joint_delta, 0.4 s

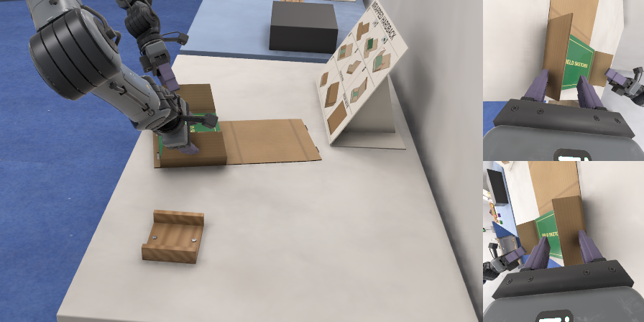R joints 1 77 -59 126 2 -14 -64, 330 -216 936, 52 54 -66, -18 -69 -70, 57. L joints 70 45 -122 115 -4 -11 -52, 362 26 937, 18 -72 -67, -19 -69 70, 57. Torso joints 547. Base. Camera -35 -1338 1577, 34 79 -51, 92 -38 4

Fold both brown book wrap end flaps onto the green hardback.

R516460505498480482504497 L500440502534494358521517 B500500500
